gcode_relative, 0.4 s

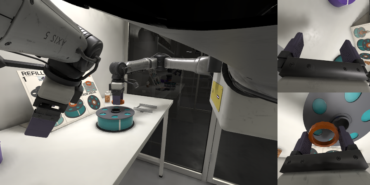R 534 -104 115, 0 -1 -100, -33 94 0, 69. L 466 321 190, 53 11 -84, 68 -65 34, 94. Base. Camera 160 498 304, 38 -90 -19, -92 -39 4

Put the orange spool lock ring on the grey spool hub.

T1 G91 G1 X-11.4 Y36.1 Z-15.8 A0.4 B-0.1 C26.9 S58.6
